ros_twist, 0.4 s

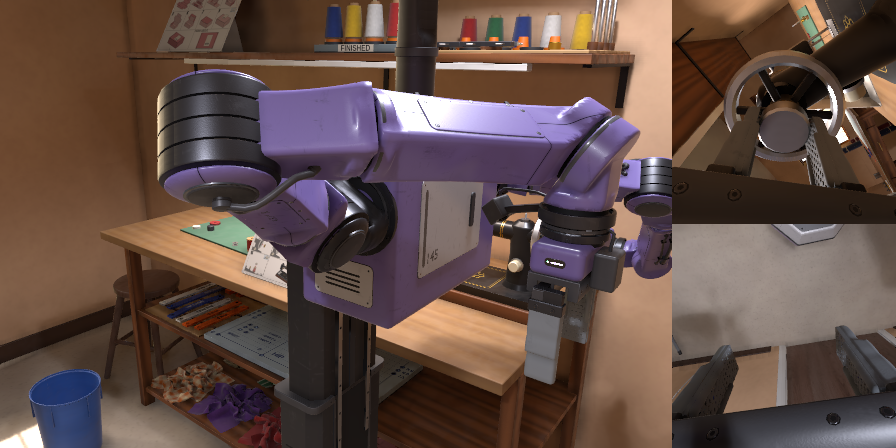R 368 -211 1154, 0 0 -100, 0 100 0, 94. L 105 619 1005, -100 0 0, 0 -69 -72, 45. Base. Camera 519 -765 1445, -61 74 -29, 77 63 1

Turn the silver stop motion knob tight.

right_twist: {linear: {x: 0.000, y: 0.000, z: 0.000}, angular: {x: 0.00, y: 0.00, z: 0.00}}
right_gripper: {position: 0.094}
left_twist: {linear: {x: -0.001, y: 0.001, z: 0.003}, angular: {x: 0.52, y: -0.01, z: 0.00}}
left_gripper: {position: 0.060}
cmd_vel: {linear: {x: 0.000, y: 0.000}, angular: {z: 0.000}}
